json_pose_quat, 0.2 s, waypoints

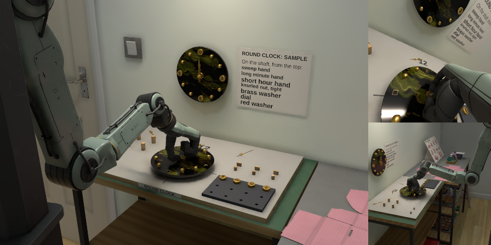R 592 -175 894, 1 0 -100, 74 -68 0, 8, tips 20 37 129, 24 74 131, 8 54 76, -13 52 68. Base. Camera -572 -467 1517, 90 22 -38, 23 -97 -2
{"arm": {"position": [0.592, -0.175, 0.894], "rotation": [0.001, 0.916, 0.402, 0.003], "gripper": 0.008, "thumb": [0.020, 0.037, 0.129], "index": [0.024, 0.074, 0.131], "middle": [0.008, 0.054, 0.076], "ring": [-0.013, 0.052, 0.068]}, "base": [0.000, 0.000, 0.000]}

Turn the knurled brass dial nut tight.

{"arm": {"position": [0.592, -0.175, 0.893], "rotation": [0.002, 0.943, 0.333, 0.002], "gripper": 0.000, "thumb": [0.025, 0.054, 0.120], "index": [0.027, 0.056, 0.121]}}
